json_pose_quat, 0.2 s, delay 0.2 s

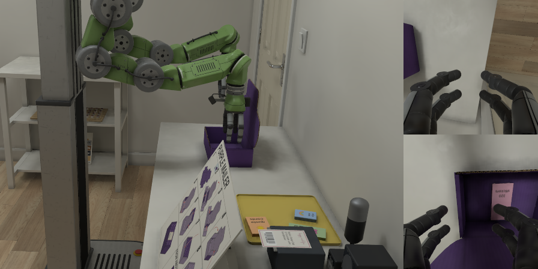R 485 -87 116, 0 1 -100, -5 100 1, 72, tips 18 -44 146, 18 44 147, -18 44 147, -18 -44 147. L 494 319 141, 1 -10 -99, -8 99 -10, 31, tips 18 23 147, 18 -23 147, -18 -23 147, -18 23 147. Base. Camera 290 -1660 689, 5 94 -34, 100 -4 5
{"right": {"position": [0.485, -0.087, 0.116], "rotation": [0.002, -0.024, 1.000, 0.003], "gripper": 0.072, "thumb": [0.018, -0.044, 0.146], "index": [0.018, 0.044, 0.147], "middle": [-0.018, 0.044, 0.147], "ring": [-0.018, -0.044, 0.147]}, "left": {"position": [0.494, 0.319, 0.141], "rotation": [0.003, -0.042, 0.998, -0.052], "gripper": 0.031, "thumb": [0.018, 0.023, 0.147], "index": [0.018, -0.023, 0.147], "middle": [-0.018, -0.023, 0.147], "ring": [-0.018, 0.023, 0.147]}, "base": [0.000, 0.000, 0.000]}

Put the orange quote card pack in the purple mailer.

{"right": {"position": [0.483, -0.189, 0.117], "rotation": [0.000, -0.026, 1.000, -0.001], "gripper": 0.101, "thumb": [0.018, -0.059, 0.147], "index": [0.018, 0.059, 0.147], "middle": [-0.018, 0.059, 0.147], "ring": [-0.018, -0.059, 0.147]}, "left": {"position": [0.493, 0.319, 0.142], "rotation": [0.004, -0.042, 0.998, -0.051], "gripper": 0.030}}
